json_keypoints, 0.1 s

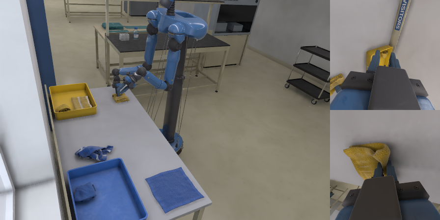R 419 -163 842, -2 28 -96, 11 -95 -28, 15. L 536 257 1128, 76 -1 -64, 64 0 76, 30. Base. Camera 1051 1846 2045, -43 -73 -54, -89 44 11
{"right": {"points": [422.0, -196.6, 957.2, 417.3, -146.6, 846.8, 421.1, -179.6, 837.2]}, "left": {"points": [444.2, 257.7, 1205.1, 551.9, 257.1, 1146.7, 520.0, 257.0, 1108.8]}, "base": [0.0, 0.0, 0.000]}

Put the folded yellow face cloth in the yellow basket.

{"right": {"points": [422.4, -198.2, 954.7, 416.9, -147.7, 845.0, 419.9, -174.3, 836.3]}, "left": {"points": [444.8, 257.7, 1205.1, 552.4, 257.2, 1146.5, 520.4, 256.9, 1108.7]}, "base": [-0.1, -0.1, 0.000]}
